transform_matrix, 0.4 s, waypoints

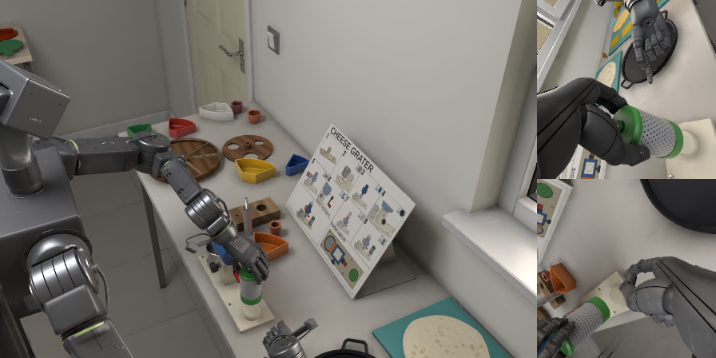R 469 -209 120, -1 100 -1, 34 -1 -94, 0, tips 27 66 80, 24 92 102, 5 33 54, -8 32 49, -18 31 46. L 470 -90 153, 19 4 -98, -50 87 -6, 46, tips 14 -9 105, 17 -67 106, 3 -67 105, -11 -60 102, -23 -63 92. Base. Camera 103 -1000 1151, 34 73 -59, 90 -43 -2
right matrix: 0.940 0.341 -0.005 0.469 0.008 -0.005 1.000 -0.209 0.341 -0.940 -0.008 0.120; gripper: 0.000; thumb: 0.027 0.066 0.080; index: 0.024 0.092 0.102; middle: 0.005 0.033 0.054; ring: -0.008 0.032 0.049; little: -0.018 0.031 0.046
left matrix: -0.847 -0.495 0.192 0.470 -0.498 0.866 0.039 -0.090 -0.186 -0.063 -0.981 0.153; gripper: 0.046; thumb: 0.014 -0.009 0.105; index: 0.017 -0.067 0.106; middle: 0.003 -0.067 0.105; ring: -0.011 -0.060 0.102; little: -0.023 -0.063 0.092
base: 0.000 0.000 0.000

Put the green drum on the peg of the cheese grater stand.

right matrix: 0.940 0.341 -0.005 0.469 0.008 -0.006 1.000 -0.209 0.341 -0.940 -0.008 0.120; thumb: 0.028 0.066 0.080; index: 0.024 0.093 0.102; middle: 0.005 0.033 0.055; ring: -0.008 0.031 0.050; little: -0.018 0.031 0.045
left matrix: -0.847 -0.495 0.194 0.467 -0.498 0.867 0.039 -0.093 -0.188 -0.064 -0.980 0.118; gripper: 0.031; thumb: 0.014 -0.032 0.101; index: 0.017 -0.053 0.104; middle: 0.003 -0.059 0.104; ring: -0.011 -0.059 0.101; little: -0.023 -0.062 0.092
